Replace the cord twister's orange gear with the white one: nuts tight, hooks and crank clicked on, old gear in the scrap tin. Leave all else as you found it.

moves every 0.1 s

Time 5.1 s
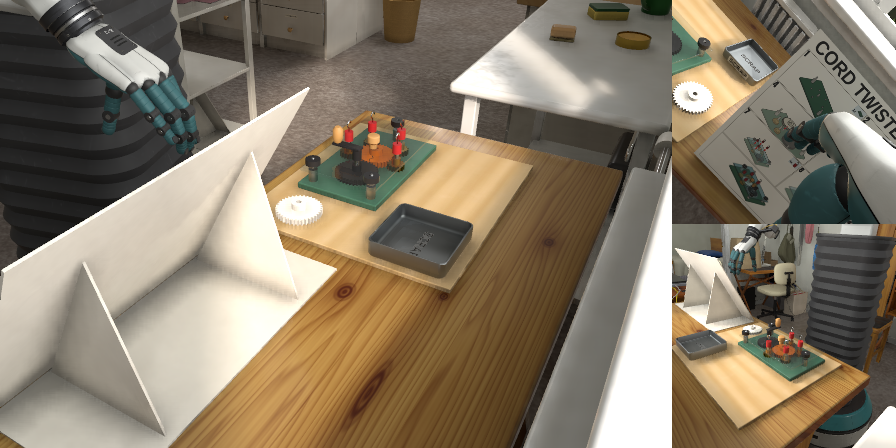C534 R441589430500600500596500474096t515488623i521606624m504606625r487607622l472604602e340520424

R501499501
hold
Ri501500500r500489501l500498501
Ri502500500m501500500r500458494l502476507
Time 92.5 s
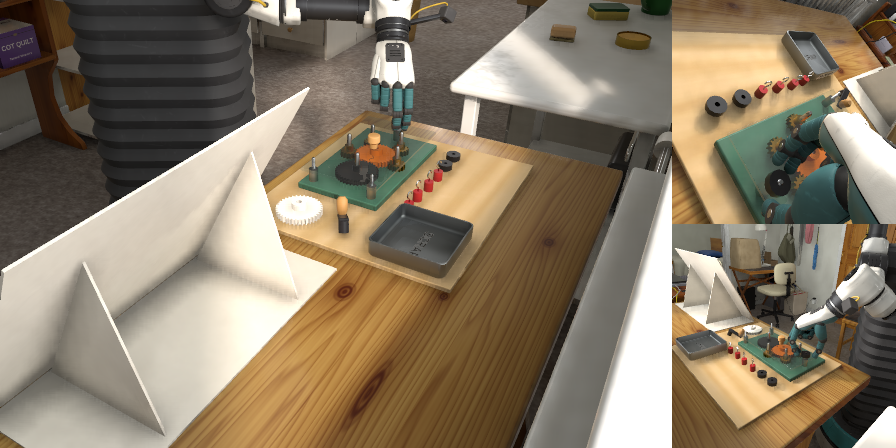C534 R531623518500600500500500400030t515525624i524569625m507569625r490540566l478540559e451573555

R500498501500496500500i500496500m500495500
R499498501500491500500t500504500i500496500m500495500
R499498500500477500500t500504500i500496500
R498499500500463500500t500499500i500501500m500499500
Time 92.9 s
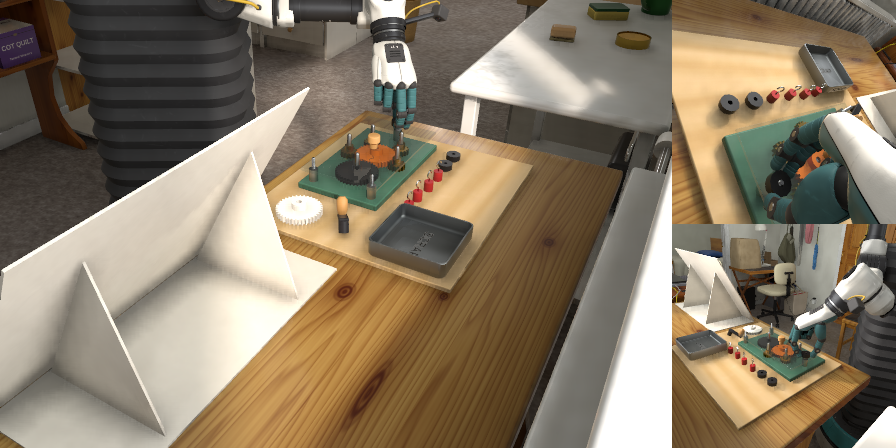C534 R531623518499600500521500402021t515528624i524564625m507564626r490540566l478540559e447574554

R498499500500452500500t501513496i499495498m499493497r500500499
R498499501500448499500t503531487i498487495m499486493r500500497l501500498
R499498500500446499500t505544477i497479492m499479489
R500497500500447499500t505544475i497478491m499479488r500500497l501501497
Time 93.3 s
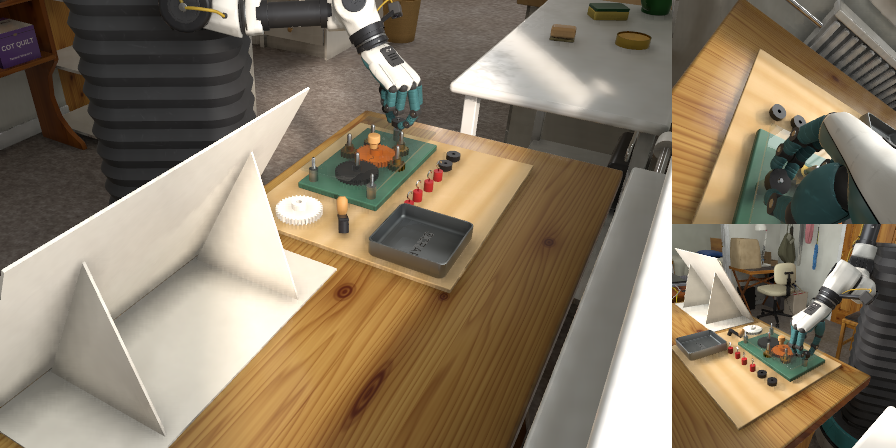C534 R530624518499600500580501440016t517532623i525563624m508562624r490540563l479540557e433578546

R501497500500446499500i496476490m498477488r500500497
R501497501501446499500t504540478i496479492m496479490r500500497l500500498
R501497501501446499500t502534483i495484494m498483492r500500497l500500498
R501497501501449500500t501527488i495488496m498487494r500500497l500500498
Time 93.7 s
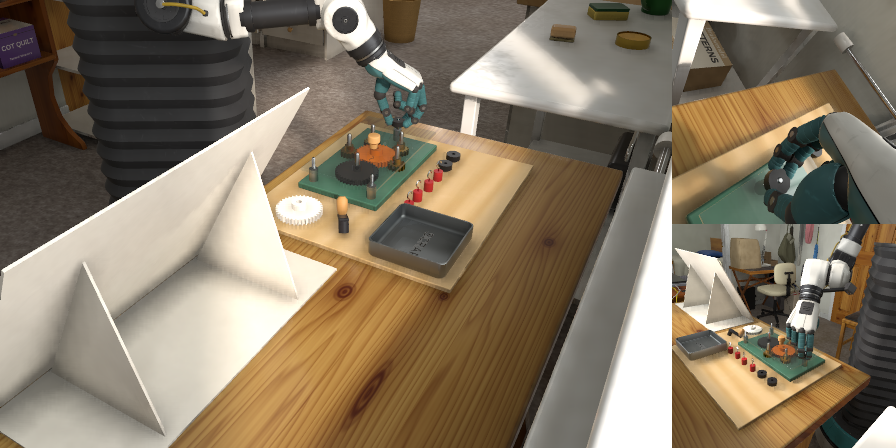C534 R530624518500600500600500510015t517532623i525562624m506562625r491540560l479540554e427575528

R500497501500455500500t500520493i496492498m498490496l500501498
R501497500500464499500t499512497i498494499m501494498r500501498l500501498
R501497500501479499500t497508498i499496499m501496499l500501498
R500498501501492500500t497506498i499497499m500497499r499501498l500501498
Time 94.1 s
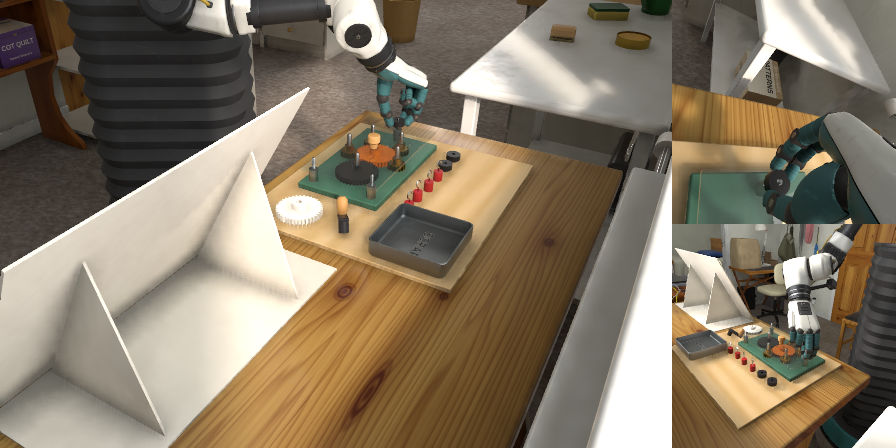C534 R530623518500600500587500550018t517530624i524564625m506562625r491541557l478542552e432570518

Rt497505498i499498499m501498499r499501499
R500498501t497506498i499497499m501497499r499502500
Rt498513496i499494498m500494497l500499501
Rt499507498i500497499m500497498r500501500
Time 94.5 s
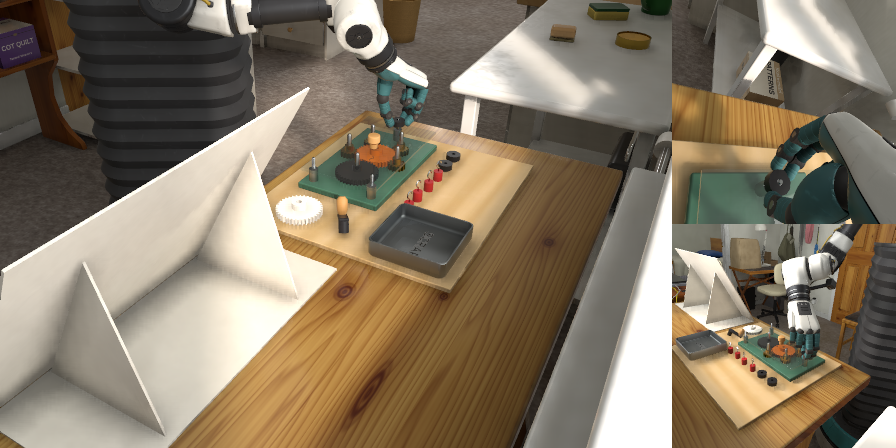C534 R530623518500600500587500550018t516530624i524564625m506562625r490543557l478541552e432569518

Rt501500500i500500501m499500500r500499500l500501500
Rt501498500i500503500m500502500l500501499
Rt500496500i500504500m500504500
R502499500t499494500i500506499m500508500r500499502l501499502
R507499499i500504500m500507500r500500504l500499502
